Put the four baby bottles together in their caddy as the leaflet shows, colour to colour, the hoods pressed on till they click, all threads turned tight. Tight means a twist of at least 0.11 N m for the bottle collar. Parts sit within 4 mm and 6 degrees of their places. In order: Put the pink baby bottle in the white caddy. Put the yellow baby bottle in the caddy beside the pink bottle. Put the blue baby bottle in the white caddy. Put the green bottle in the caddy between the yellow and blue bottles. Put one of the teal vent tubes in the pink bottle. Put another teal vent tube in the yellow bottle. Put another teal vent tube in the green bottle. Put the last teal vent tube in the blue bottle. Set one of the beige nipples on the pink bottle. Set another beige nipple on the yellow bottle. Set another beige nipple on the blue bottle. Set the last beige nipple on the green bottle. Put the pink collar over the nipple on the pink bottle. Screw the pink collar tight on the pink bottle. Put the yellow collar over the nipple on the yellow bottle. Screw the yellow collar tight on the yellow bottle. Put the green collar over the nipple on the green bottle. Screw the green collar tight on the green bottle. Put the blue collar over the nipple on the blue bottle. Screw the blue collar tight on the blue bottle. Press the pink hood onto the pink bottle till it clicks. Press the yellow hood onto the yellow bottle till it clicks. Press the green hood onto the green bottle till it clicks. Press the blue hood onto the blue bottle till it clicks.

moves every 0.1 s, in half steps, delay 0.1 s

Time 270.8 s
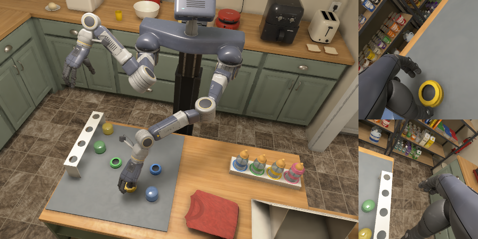C547 R409675468500600500443500418096t515488623i521606624m504606625r487607622l472604602e475669466 L463762394500600500549500587069t515495625i523412625m506411625r490459566l478461559e546697454

L504538506t500496500i500505500m500504500
L504542506i500506500m500505500
L505532504499500502500t499496500i500506500m500505500
L504516502t499496500i500505500m500505500
Lt500496500i500505500m500505500
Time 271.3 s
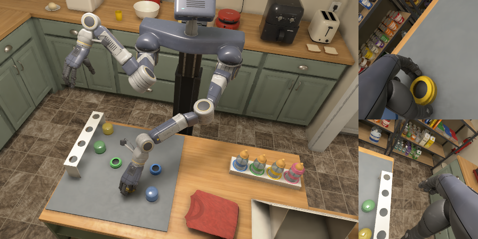C547 R409675468500600500443500418096t515488623i521606624m504606625r487607622l472604602e475669466 L463770395500600500549500587060t515492625i523417625m506416625r490459566l478461560e545702455

Lt500496500i500505500m500505500
Lt500501500i501500500m501505500
Li500499500m501505500
Lt500493500i500503500m500502500
L503496503t501479498i499509499m499506499r500500498l501500498
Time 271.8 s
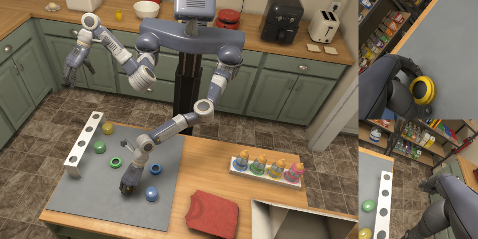C547 R409675468500600500443500418096t515488623i521606624m504606625r487607622l472604602e475669466 L463771395500600500549500587056t515492625i524420625m507422625r490459566l478461560e545702455

L505478504500496500500t502468494i499515498m499511497r500500497
L507454503500492500500t503467493i499516497m500514496l501500497
L520432505500484500500t503467492i498518496m500517495r500500497e520456485
L536420508500478500500i498518497l500500498e531444479
L561422510500472500500r499500497l500500498
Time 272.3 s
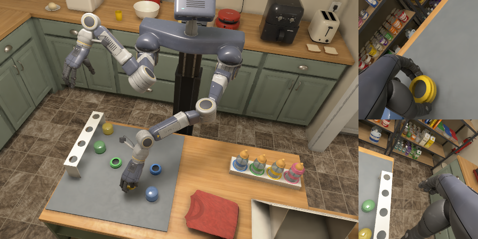C547 R409675468501600500443500418096t515488623i521606624m504606625r487607622l472604602e475669466 L465762395500600500543500590051t515487624i524422625m506422625r491459563l479461556e548697453

L583432511500468500500r499500497l500499498
L603446514500464500500
L616458515502460501500r500499497l500499498e584460485
L624470517503458499500e585466492
L626480518503456499500e584472499
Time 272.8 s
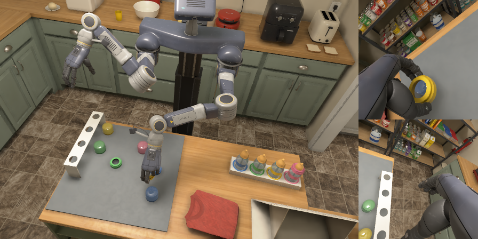C547 R409675468501600500443500418096t515488623i521606624m504606625r487607622l472604602e475669466 L488745398499600499513501599051t515487624i524422625m506422625r490459559l478459553e568683447

L626482518501456498500r500499498l500499498e580478503
L628484519501454498500e575478508
L628484519503454499500e576482512
L626484518503452499500e570480516
L626484518502452501500e570482521
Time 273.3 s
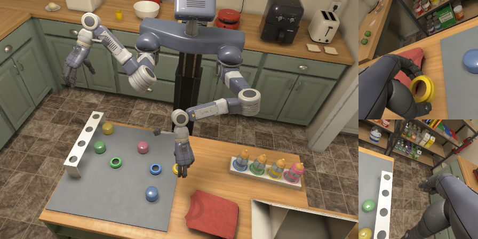C547 R409675468500600500443500418096t515488623i521606624m504606625r487607622l472604602e475669466 L522741403500600499471501596051t515487624i524422625m506422625r490458556l478458551e591677448

L626484518500452500500e568484524
L626484518501452498500e566486528
L626484518503452499500e565490532
L626484518502452501500e565492536
L624484517500452500500e564498538
